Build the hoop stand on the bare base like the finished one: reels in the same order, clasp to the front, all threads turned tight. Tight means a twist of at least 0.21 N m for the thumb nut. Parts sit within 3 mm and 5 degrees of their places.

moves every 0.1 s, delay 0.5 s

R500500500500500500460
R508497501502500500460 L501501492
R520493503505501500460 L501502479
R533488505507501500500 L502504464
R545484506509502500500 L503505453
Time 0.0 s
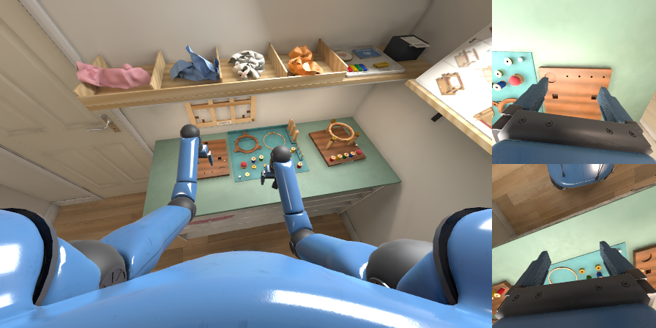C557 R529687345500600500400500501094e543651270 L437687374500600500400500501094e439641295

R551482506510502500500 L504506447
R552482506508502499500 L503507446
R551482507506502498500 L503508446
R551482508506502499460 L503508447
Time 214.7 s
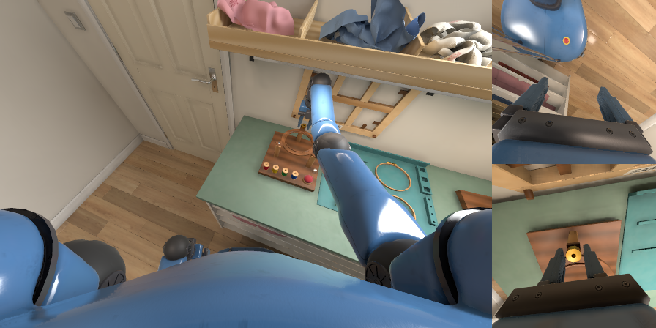C557 R571653408500600499593499464036e560599329 L441701268500600500400500501094e437633188

R500500500500553500500
R500500500500552500500
R500500500500552500500
R501500500500552500500
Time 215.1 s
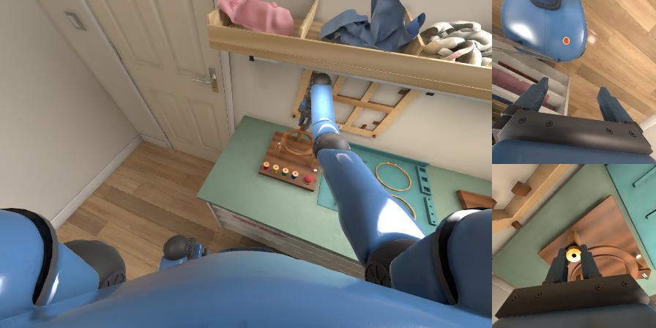C557 R571653408500600500556500417027e560600329 L441701268500600500400500501094e437633188

R501500500500553500500
R500500500500552499500
R500500500500552499500
R501500500500552499500
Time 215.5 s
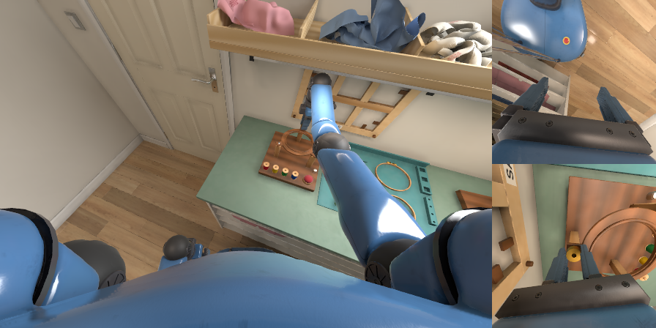C557 R571653408500600500479500402027e560599329 L441701268500600500400500501094e437633188

R501500500500553499500
R501500500500553499500
R501500500500553499500
R501500500500552499500
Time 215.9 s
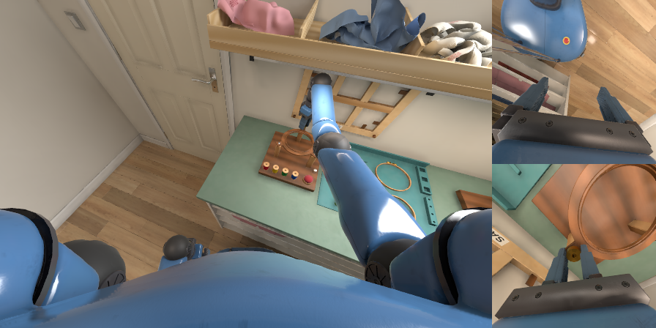C557 R571653408500600499416499446027e560599329 L441701268500600500400500501094e437633188

R500500500500552499500
R500500500500553500500
R500500500500553500500
R500500500500552500500
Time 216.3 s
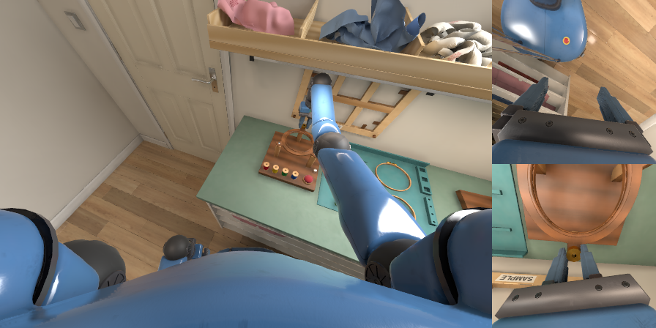C557 R571653408500600499403500523027e560599329 L441701268500600500400500501094e437633188

R500500500500552499500
R500500500500552499500
R500500500501553500500
R501500500501553500500
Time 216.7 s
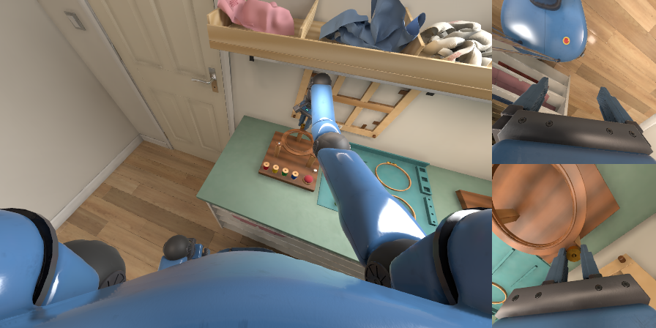C557 R571653408500600500449500586027e560599329 L441701268500600500400500501094e437633188

R501500500500552500500
R500500500500552500500
R500501500500552499500
R500501500500549499500
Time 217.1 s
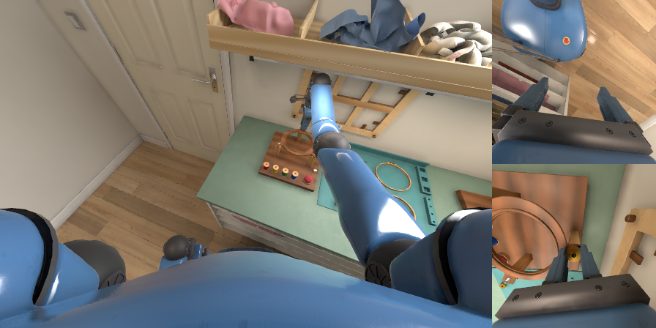C557 R571653408500600499525501597027e560599329 L441701268500600500400500501094e437633188

R501500500500531500500
hold
hold
R500500500500500499500
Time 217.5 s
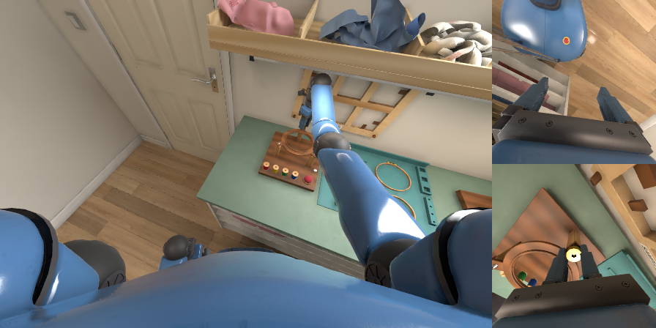C557 R571653408499600500587501549027e560599329 L441701268500600500400500501094e437633188

hold
R500500500500500499510
R501500500500498500509
R501500500500494500500
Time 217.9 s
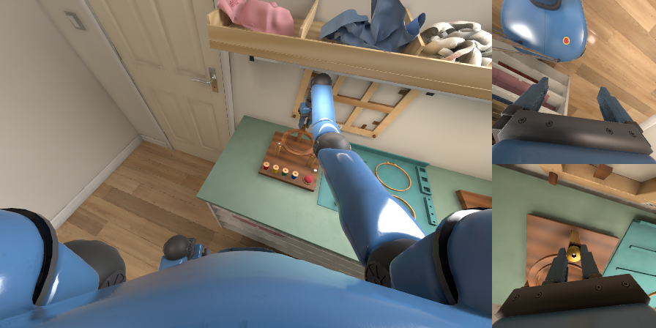C557 R571653408499600500600501505027e560599329 L441701268500600500400500501094e437633188

R500500500500481500500
R500500500500467499500
R500500500501456499500
R500500500500449500500
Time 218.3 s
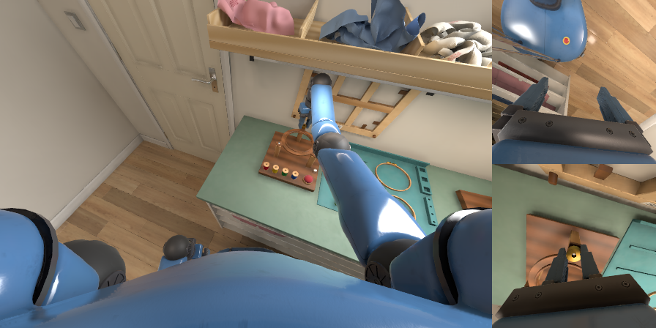C557 R571653408500600500600500504027e560599329 L441701268500600500400500501094e437633188

R500500499500446500500
R500499500500445500500
R500500500500446500500
R500499500500446500500
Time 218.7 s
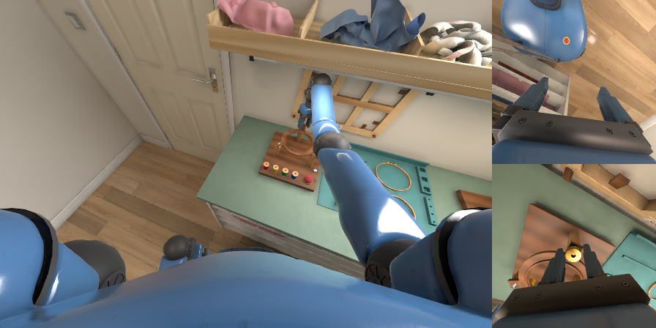C557 R571653408500600500595500532036e560599329 L441701268500600500400500501094e437633188

R500500499499446500500
R500499500500445500500
R500499500500445500500
R500501499500446500500
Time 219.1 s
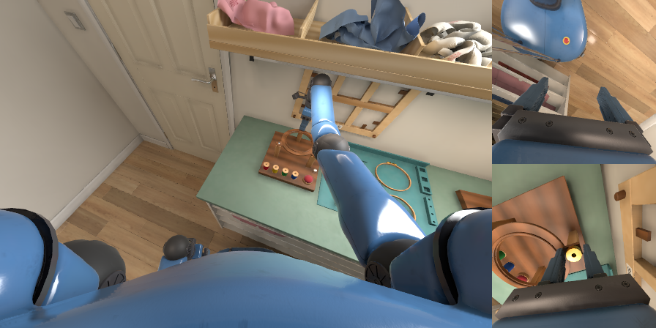C557 R571654408500600500542500591036e560600329 L441701268500600500400500501094e437633188

R500500500500446500500
R500500500499446500500
R500499500500446500500
R500499500500446500500
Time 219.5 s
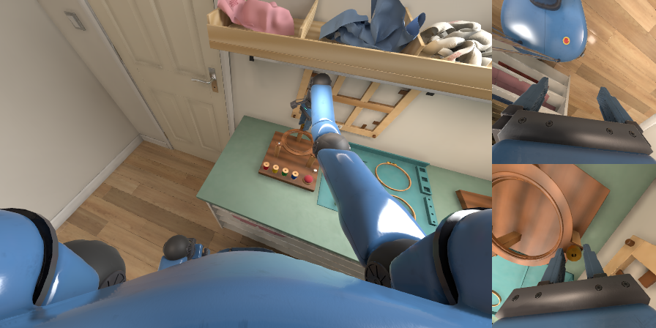C557 R571653408500600500462500592036e560600329 L441701268500600500400500501094e437633188

R500500500500445500500
R500499500500446500500
R500500499500446500500
R500500500500445500500
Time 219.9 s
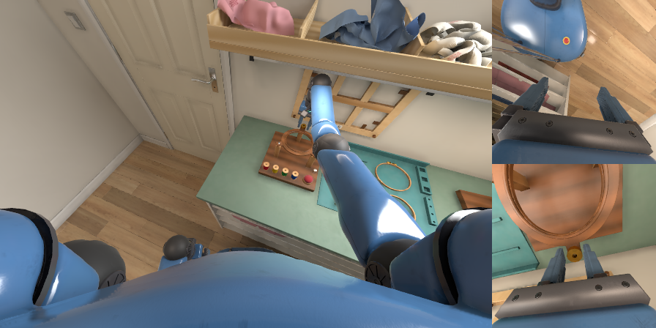C557 R571654408500600500406500535036e560600329 L441701268500600500400500501094e437633188

R500500500500446500500
R500499500500446500500
R500500500500445500500
R500500500500446500500
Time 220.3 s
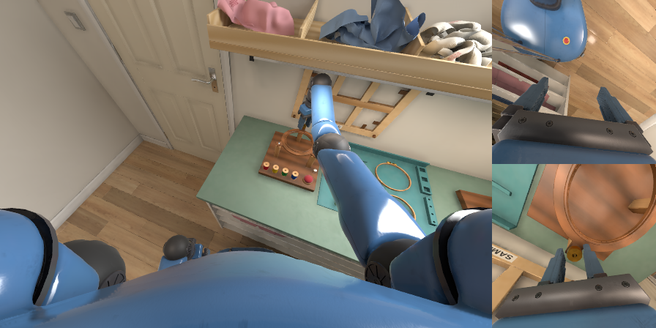C557 R571653408500600500411500455036e560600329 L441701268500600500400500501094e437633188

R500500500500446500500
R500499500500446500500
R500499500500446500500
R499500499500449500500
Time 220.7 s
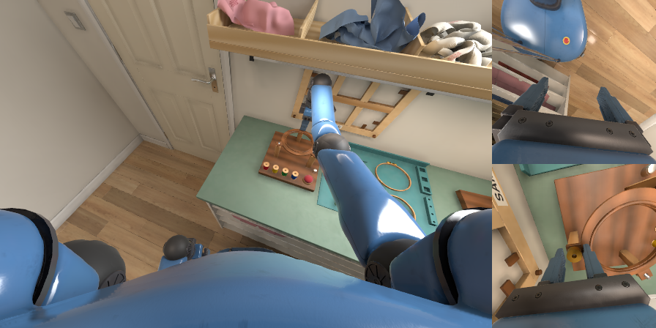C557 R571654408500600500473500404036e560600329 L441701268500600500400500501094e437633188

R499500500500468500500
R500500500500489500500
hold
hold
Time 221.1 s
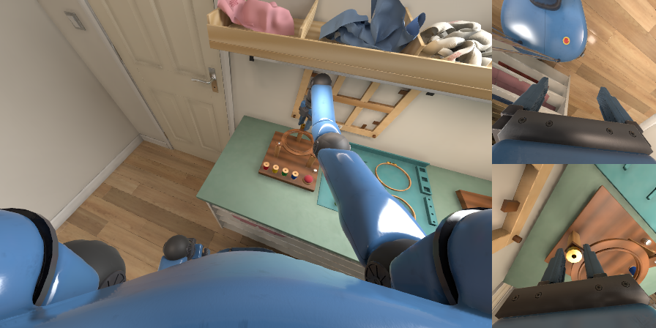C557 R571653408500600500553500415036e560599329 L441701268500600500400500501094e437633188

R500500500500502500482
R500500500500506500500
R500499500500519500500
R500499500500533500500
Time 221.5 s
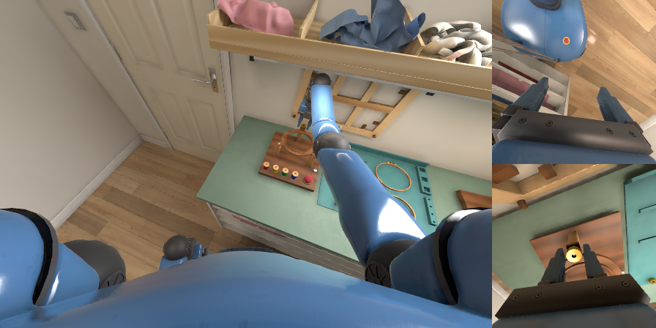C557 R571653408500600500587500450036e560599329 L441701268500600500400500501094e437633188

R500500500500545500500
R500500500500552500500
R500500500500554500500
R500500500500554499500
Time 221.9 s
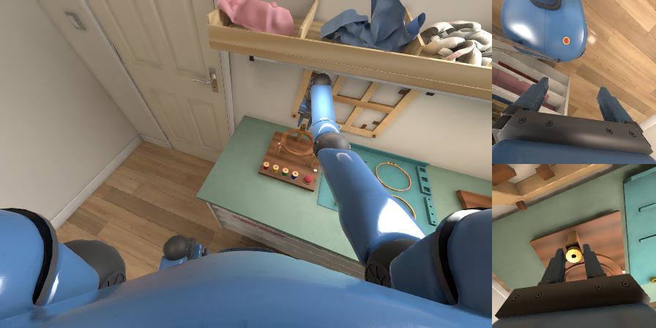C557 R571654408500600500585500447029e560599329 L441701268500600500400500501094e437633188

R500500500500554499500
R500500500501554500500
R500500500501554500500
R500500500500555500500
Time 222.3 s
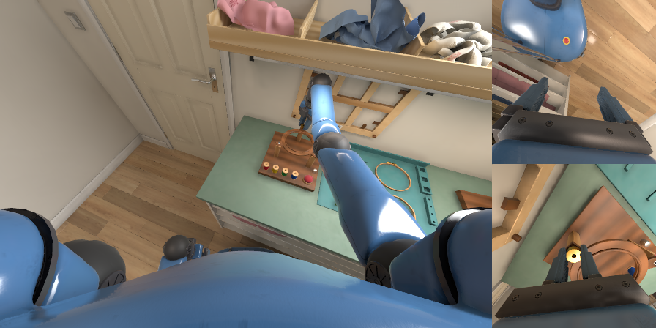C557 R571654408500600500536500407026e560599329 L441701268500600500400500501094e437633188

R500500500500555500500
R500500500500554500500
R500500500500554500500
R500500500500552500500
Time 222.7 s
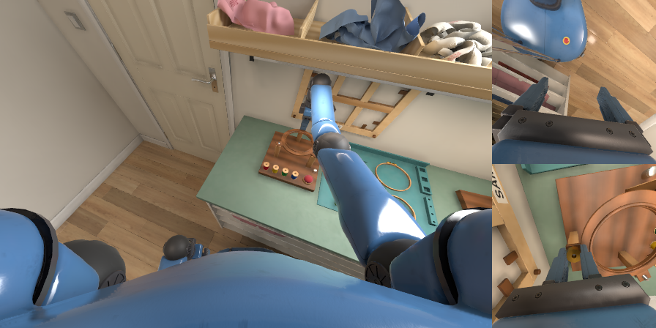C557 R571654408500600500457500410026e560600329 L441701268500600500400500501094e437633188

R501500500500541500500
R501500500500528500500
R500500500500522500500
R500500500500521500500
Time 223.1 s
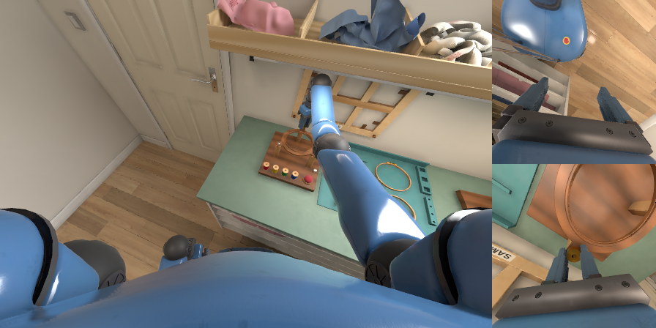C557 R571654408500600500404500471026e560600329 L441701268500600500400500501094e437633188

R500500500500521500500
R500500500500521500500
R500499500500521500500
R500499500500521500500
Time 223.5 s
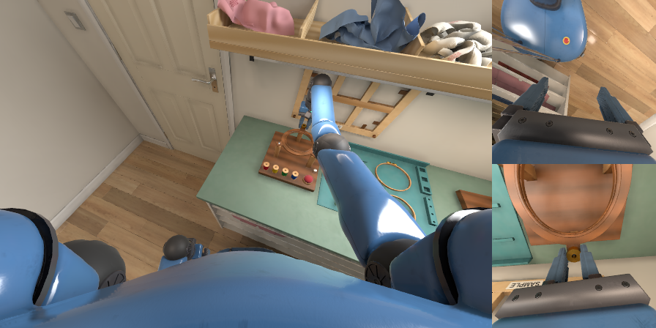C557 R571654408500600500405500532026e560600329 L441701268500600500400500501094e437633188

R501499500500521500500
R501499500500521500500
R500499500500521500500
R500499500500520499500
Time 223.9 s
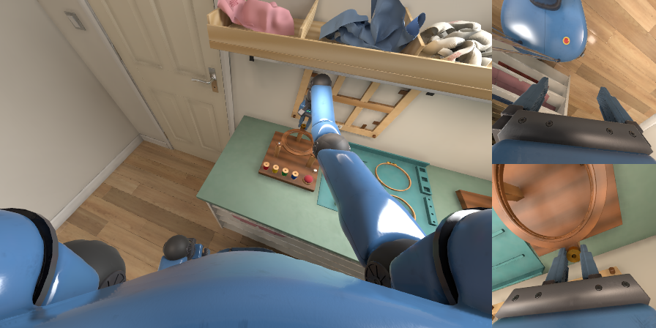C557 R571654408500600500421500561026e560600329 L441701268500600500400500501094e437633188

R500499500500515499500
R500499500500510500500
R500499500500507500500
R500499500500507500500
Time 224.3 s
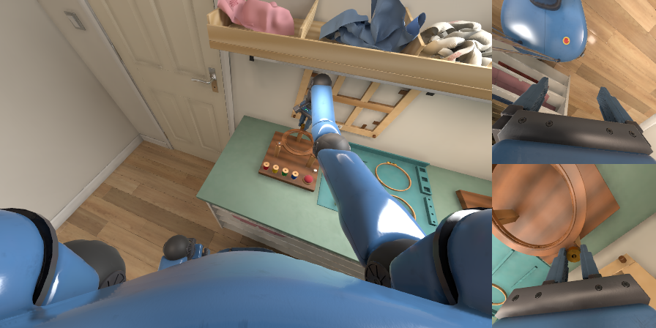C557 R571654408500600500444500583026e560600329 L441701268500600500400500501094e437633188

R500499500500507500500
R500499500500508500500
R500499500500513500500
R500499500500518500500
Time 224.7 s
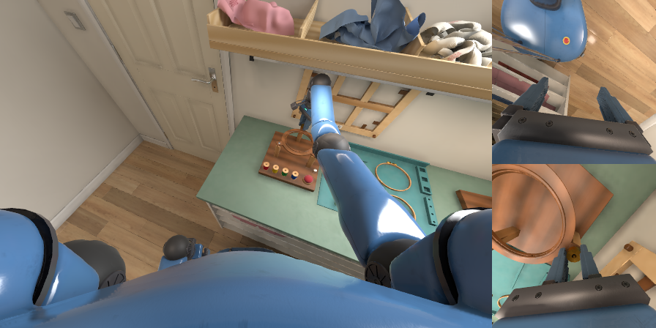C557 R571654408500600500465500594026e560600329 L441701268500600500400500501094e437633188

R500499500500516500500
R500500500500496500500
hold
hold
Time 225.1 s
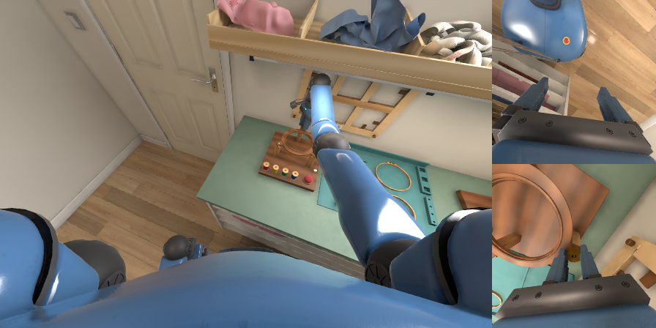C557 R571654408500600500475500597026e560599329 L441701268500600500400500501094e437633188

hold
hold
R500499499500505500500
R500499499500510500500
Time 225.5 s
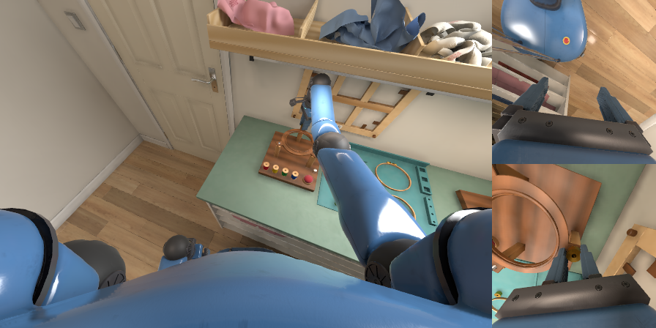C557 R571654408500600499487501599026e560599329 L441701268500600500400500501094e437633188

R500500500500508500500
hold
hold
R500500500500507500500
R500500500500511500500
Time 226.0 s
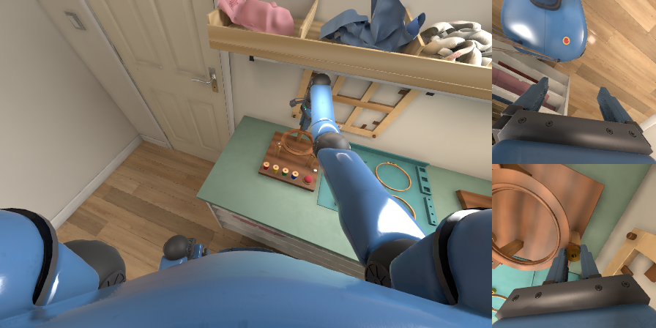C557 R571654408500600500487500599026e560599329 L441701268500600500400500501094e437633188

R500500500500508500500
R500499500500504500500
hold
hold
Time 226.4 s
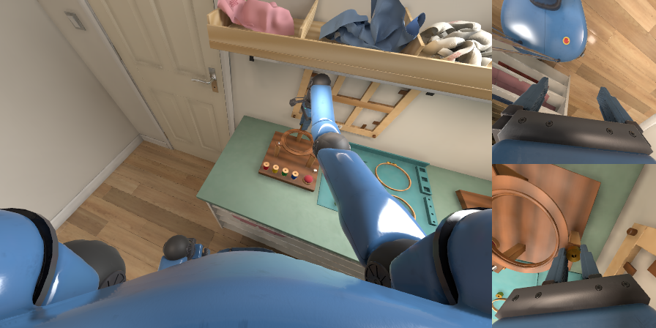C557 R571654408500600500493500600026e560599329 L441701268500600500400500501094e437633188

hold
hold
hold
hold
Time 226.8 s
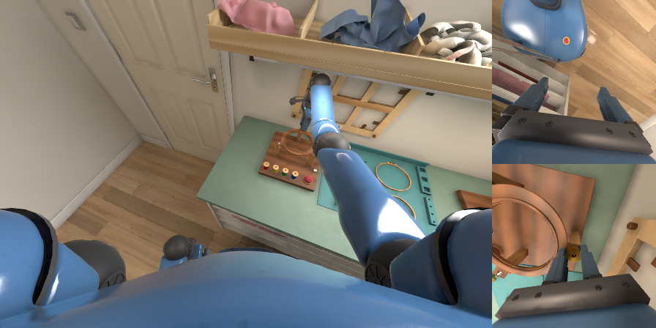C557 R571654408500600500503500600027e560599329 L441701268500600500400500501094e437633188

R500498500500506500500
R500498500500511500500
R500499500500508500500
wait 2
R500499500500507500500
R500499500500512500500
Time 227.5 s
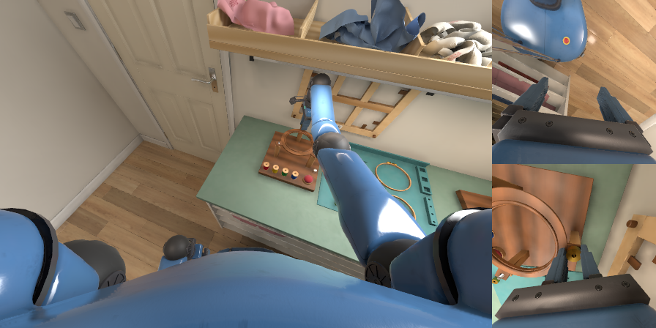C557 R571654408500600499508501600027e560599329 L441701267500600500400500501094e437633188

hold
R500499500500503500500
hold
hold
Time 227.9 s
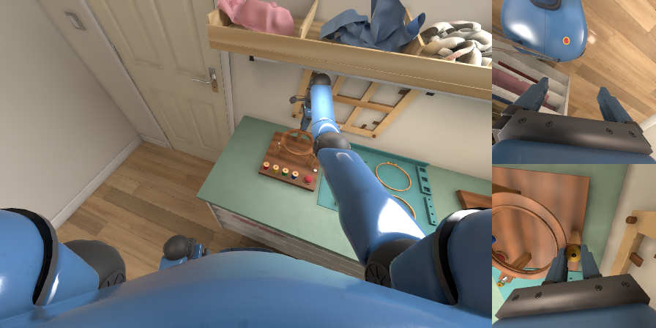C557 R571654408500600499514501599027e560599329 L441701268500600500400500501094e437633188

R499499500500506500500
R499499500500511500500
R500499500500508500500
hold
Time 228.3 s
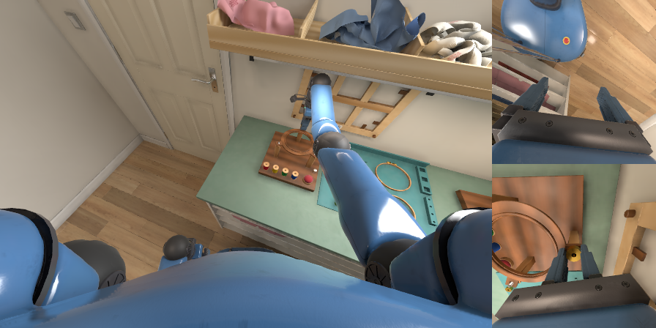C557 R571654408500600499523501597027e560599329 L441701268500600500400500501094e437633188

hold
R500499500501500500510
R500499500500500500509
hold
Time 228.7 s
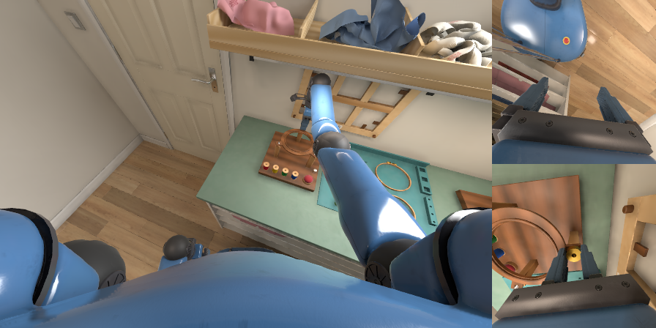C557 R571654408500600499532501595027e560599329 L441701268500600500400500501094e437633188

hold
hold
hold
hold
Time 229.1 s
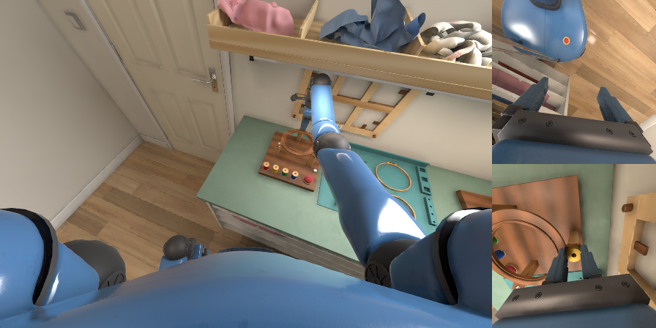C557 R571654408500600500533500594028e560599329 L441701268500600500400500501094e437633188

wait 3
R500500499
hold
hold
R500500500
hold
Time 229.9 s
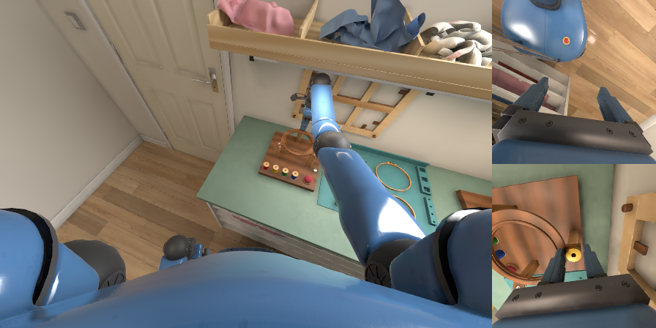C557 R571653408500600499533501594036e560598329 L441701268500600500400500501094e437633188

R500500500501501500482
R500500500501502500500
R500500499500505500500
R500499500500519500500
R500499500500531500500
R500499500500530500500
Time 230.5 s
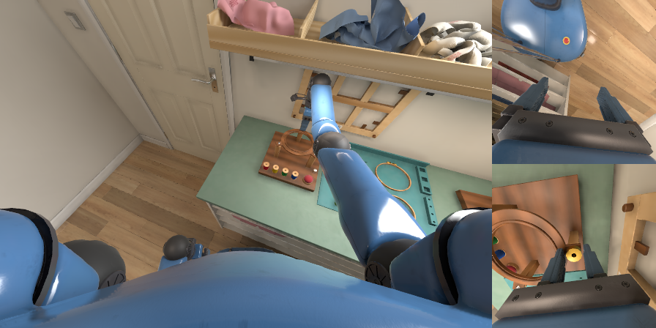C557 R571654408500600499533501594036e560599329 L441701268500600500400500501094e437633188

R500499500500523500500
R500500500500500500500
hold
hold
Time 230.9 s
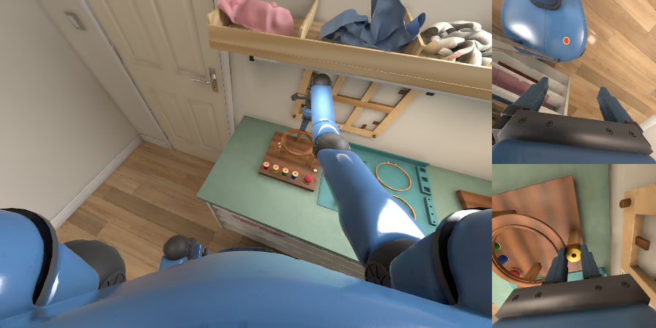C557 R571654408500600500546500589027e560600329 L441701268500600500400500501094e437633188

hold
hold
R500500500500501500500
R500500500500505500500
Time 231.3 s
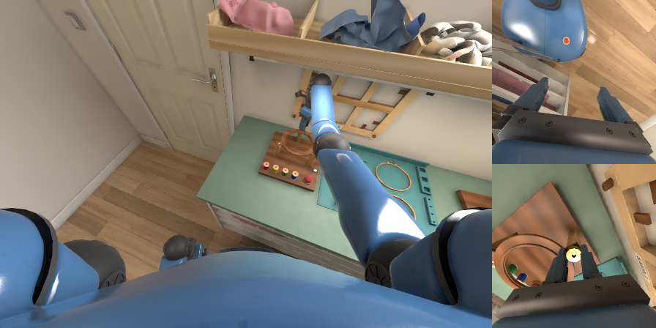C557 R571654408500600500567500574027e560599329 L441701268500600500400500501094e437633188

R500500500500509500500
R500500500500508500500
hold
hold
R500500500500507500500
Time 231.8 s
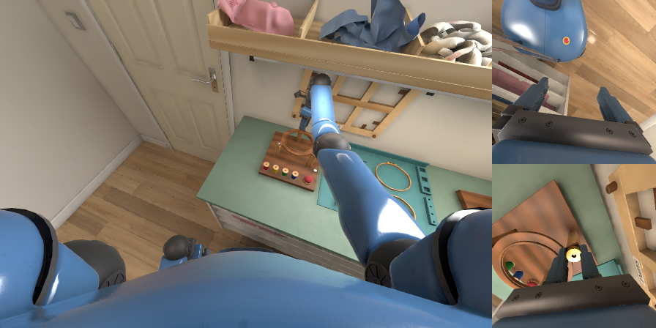C557 R571654408500600500566500575026e560599329 L441701268500600500400500501094e437633188

R500500500500511500500
R500500500500508500500
R500500499500504500500
hold
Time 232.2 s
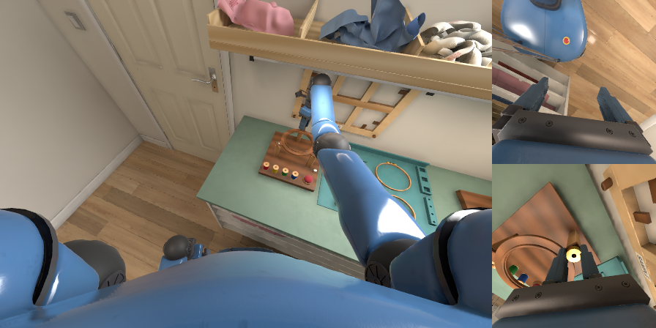C557 R571654408500600500571500570027e560599329 L441701268500600500400500501094e437633188

hold
R500500500500506500500
R500500500500511500500
R500500500500508500500
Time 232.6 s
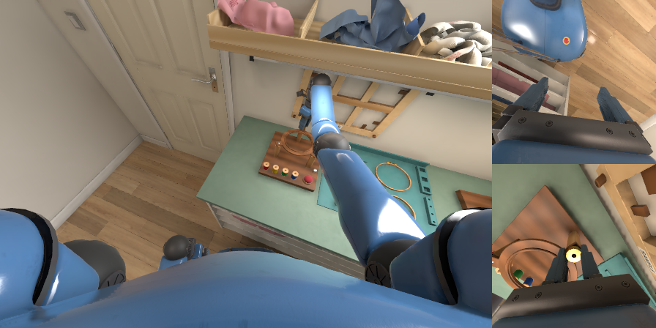C557 R571654408500600500578500563027e560599329 L441701268500600500400500501094e437633188

hold
hold
R500499500500506500500
R500499500500511500500
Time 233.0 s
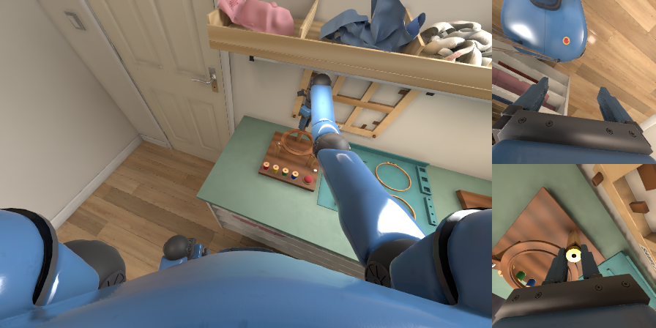C557 R571654408500600500582500558028e560600329 L441701268500600500400500501094e437633188

R500499500500508500500
hold
R500500500500501500500
hold
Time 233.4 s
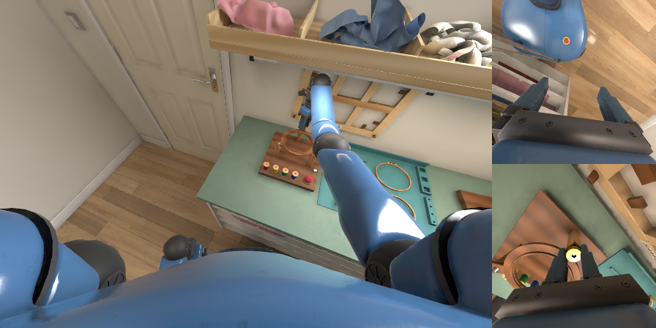C557 R571654408500600500585500553027e560599329 L441701268500600500400500501094e437633188

R500500500500502500500
R500500500500506500500
R500500500500510500500
R500500499500508500500
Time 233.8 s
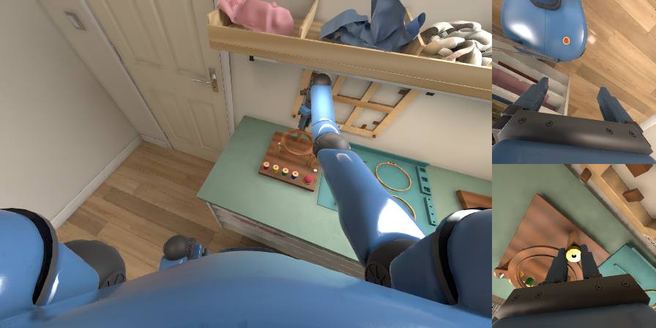C557 R571654408500600500589500546027e560599329 L441701268500600500400500501094e437633188

hold
hold
R500500500500500500510
hold
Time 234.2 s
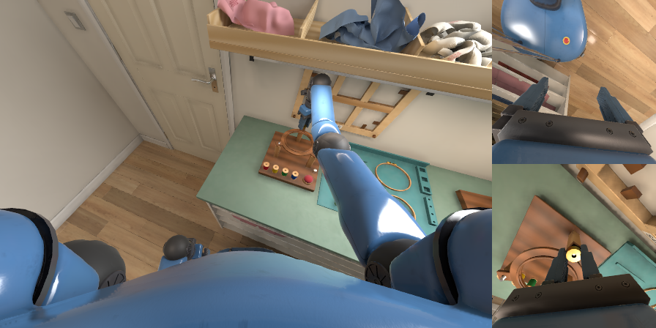C557 R571654408500600500592500540027e560599329 L441701268500600500400500501094e437633188

hold
hold
hold
hold
hold
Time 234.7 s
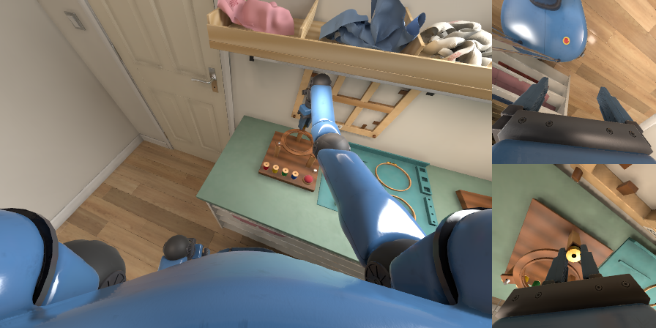C557 R571654408500600500593500536027e560600329 L441701268500600500400500501094e437633188

hold
hold
hold
hold
R500499500
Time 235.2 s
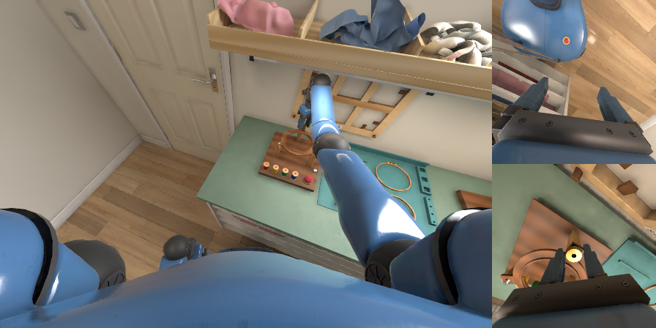C557 R571654408500600500593500536037e560599329 L441701268500600500400500501094e437633188

R500498500500498500500
R500498499500494500500
R500498499500481500500
R500499500500467500500
R500499500500459500500
R500500500500456500500
R500500500500455500500
R500500500500454500500
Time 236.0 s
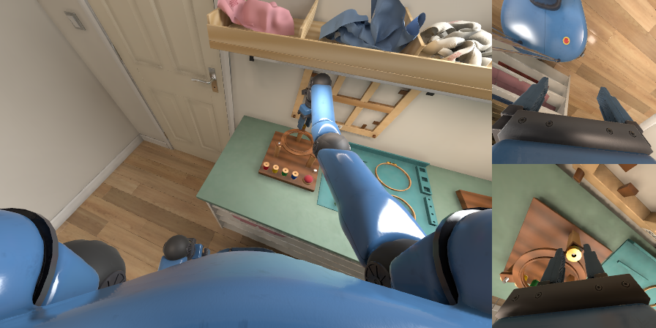C557 R571653408500600500592500539037e560600329 L441701268500600500400500501094e437633188

R500500500500454500500
R500500500500454500500
R500499500500454500500
R500499499500454500500
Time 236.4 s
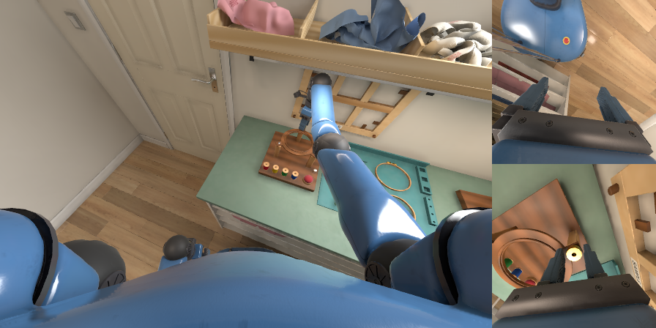C557 R571653408500600500555500583037e560600329 L441701268500600500400500501094e437633188

R500500499500454500500
R500500500500457500500
R500499500500473500500
R500499500
